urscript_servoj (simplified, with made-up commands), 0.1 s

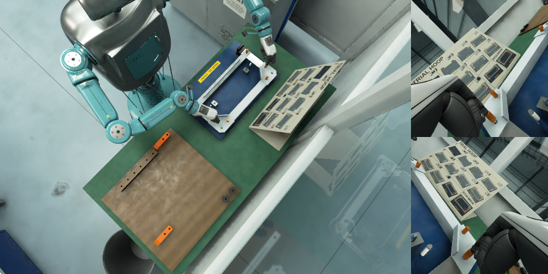R joints 79 22 -91 102 19 -64 76, 559 9 87, 28 10 -95, 90 32 30, 0, tips 21 44 80, 17 48 125, 6 44 75. L joints 77 77 -88 92 98 -18 -15, 562 416 89, 28 -11 -95, -89 33 -30, 0, tips 21 -44 80, 17 -49 125, 6 -43 75. Torso joints 286. Base. Camera 757 -278 1201, -15 17 -97, 75 66 0
right: servoj([1.3856, 0.3814, -1.5896, 1.7780, 0.3318, -1.1243, 1.3267])
right: rq_move(255)
right: set_thumb([0.021, 0.044, 0.080])
right: set_index([0.017, 0.048, 0.125])
right: set_middle([0.006, 0.044, 0.075])
left: servoj([1.3413, 1.3520, -1.5274, 1.6087, 1.7038, -0.3097, -0.2637])
left: rq_move(255)
left: set_thumb([0.021, -0.044, 0.080])
left: set_index([0.017, -0.049, 0.125])
left: set_middle([0.006, -0.043, 0.075])
set_torso([0.286])
set_base([0.000, 0.000, 0.0000])

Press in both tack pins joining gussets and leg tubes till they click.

right: servoj([1.3791, 0.3794, -1.5948, 1.7707, 0.3313, -1.1215, 1.3261])
right: set_index([0.017, 0.048, 0.124])
left: servoj([1.3283, 1.3439, -1.5312, 1.5937, 1.7210, -0.3079, -0.2869])
left: set_thumb([0.021, -0.045, 0.081])
set_torso([0.285])
set_base([0.000, 0.000, 0.0001])
